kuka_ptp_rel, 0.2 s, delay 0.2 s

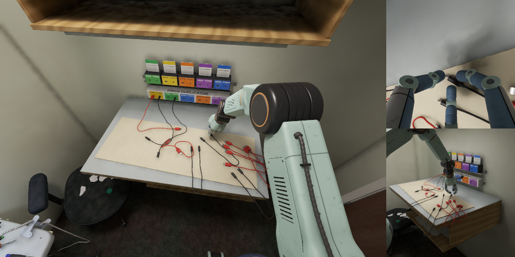R joints -14 50 84 16 21 147, 631 196 864, 31 20 -93, -77 -52 -37, 22, tips 0 -19 147, 16 10 146, -15 10 147. Torso joints 306. Base. Head 8 50. Camera 46 221 1555, 64 9 -77, 14 -99 0

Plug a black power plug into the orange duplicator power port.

PTP_REL {A1 0.66, A2 -0.73, A3 2.13, A4 8.20, A5 -2.13, A6 -9.10}
GRIP(22.0)
